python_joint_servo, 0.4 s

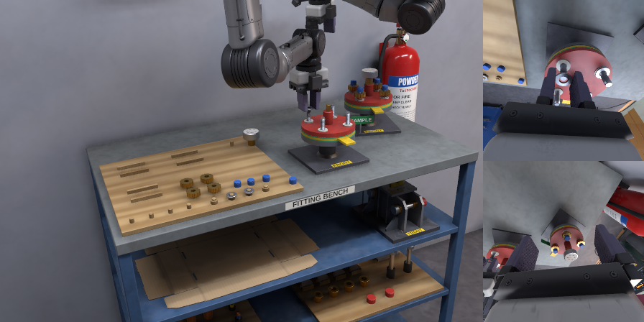R joints 8 22 -22 112 15 -108 0, 417 -243 292, 10 -13 -99, 43 -89 16, 94. L joints -10 2 -55 99 -7 -92 50, 182 -42 156, 0 0 -100, -7 -100 0, 26. Torso joints 716. Base. Camera -942 685 609, 83 -37 -42, -44 -90 -6
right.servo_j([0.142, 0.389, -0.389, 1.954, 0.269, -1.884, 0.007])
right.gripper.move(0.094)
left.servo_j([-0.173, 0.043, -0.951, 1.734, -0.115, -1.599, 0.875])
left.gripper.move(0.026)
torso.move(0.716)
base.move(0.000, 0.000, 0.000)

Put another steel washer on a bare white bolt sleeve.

left.servo_j([-0.171, 0.041, -0.949, 1.706, -0.114, -1.572, 0.876])
left.gripper.move(0.018)
